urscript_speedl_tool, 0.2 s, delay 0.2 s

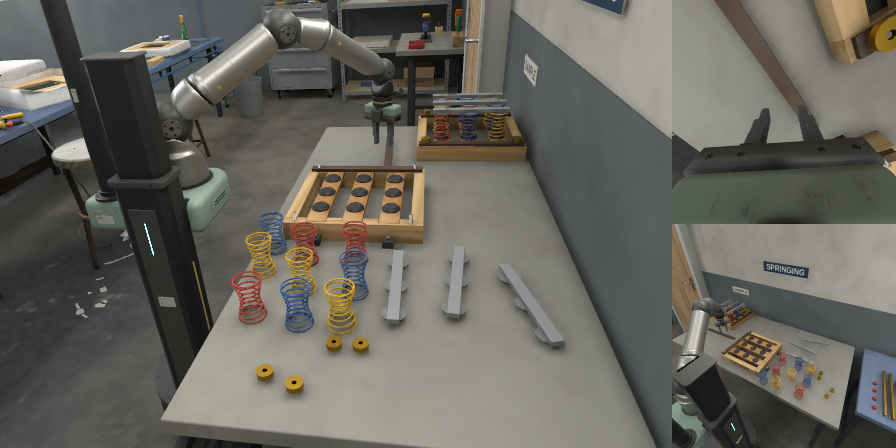R 120 554 1555, 0 100 0, 80 0 -59, 40. Base. Camera 628, -3 48 88, 100 6 0

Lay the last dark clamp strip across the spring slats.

speedl(in_tool([0.104, 0.001, 0.069, -0.04, -0.02, -0.84]), a=5)
rq_move(162)
set_base([0.000, 0.000, 0.00])
